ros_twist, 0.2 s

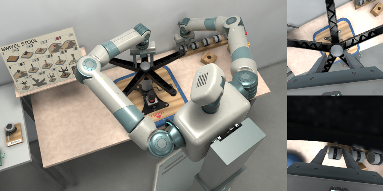R 696 -430 55, 6 -2 -100, -28 -96 1, 64. L 552 -15 387, 0 0 -100, -52 -86 0, 74. Base. Camera -286 512 1784, 42 -26 -87, -58 -82 -4

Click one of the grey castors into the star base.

right_twist: {linear: {x: 0.000, y: 0.001, z: -0.002}, angular: {x: -0.01, y: -0.02, z: 0.00}}
right_gripper: {position: 0.024}
left_twist: {linear: {x: -0.005, y: 0.194, z: 0.041}, angular: {x: 0.00, y: 0.00, z: 0.00}}
left_gripper: {position: 0.074}
cmd_vel: {linear: {x: 0.000, y: 0.000}, angular: {z: 0.00}}
